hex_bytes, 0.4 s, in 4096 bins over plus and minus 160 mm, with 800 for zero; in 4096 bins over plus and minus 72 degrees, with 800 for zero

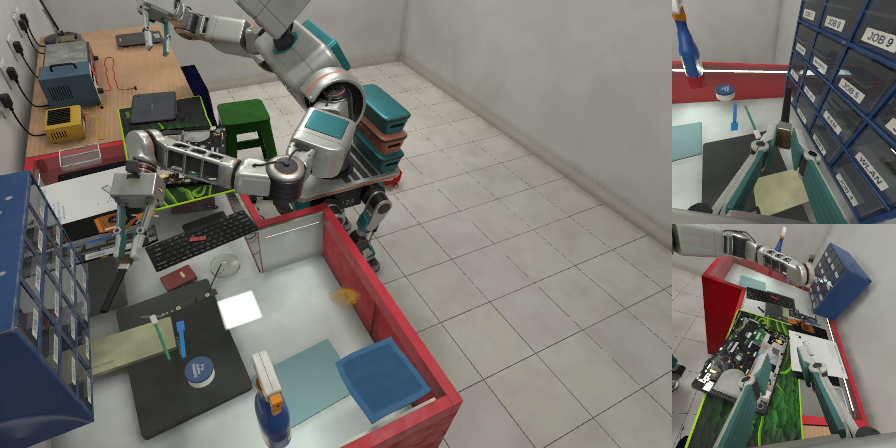R -538 489 1319, 16 54 -83, -70 -53 -48, 40. L -433 671 623, 2 43 -90, -100 2 -2, 21. Camera 1595, 2 68 73, 100 -3 0

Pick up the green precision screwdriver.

800800800800800800B9075E7EFA538DB7E677EE4D
